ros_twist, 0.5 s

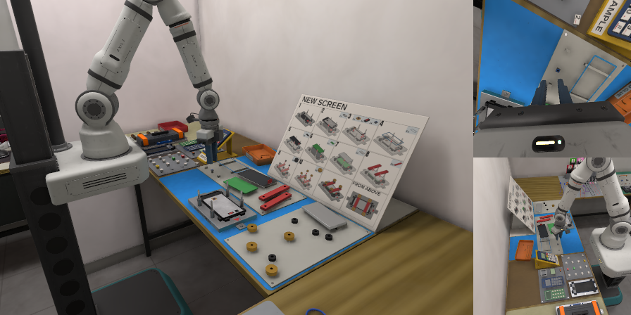R 392 -129 888, 0 -1 -100, 87 50 -1, 22. Base. Camera -90 -1068 1305, 49 79 -37, 84 -54 -3

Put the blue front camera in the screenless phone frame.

twist: {linear: {x: 0.008, y: 0.021, z: -0.028}, angular: {x: 0.01, y: 0.00, z: 0.01}}
gripper: {position: 0.022}
cmd_vel: {linear: {x: 0.000, y: 0.000}, angular: {z: 0.000}}
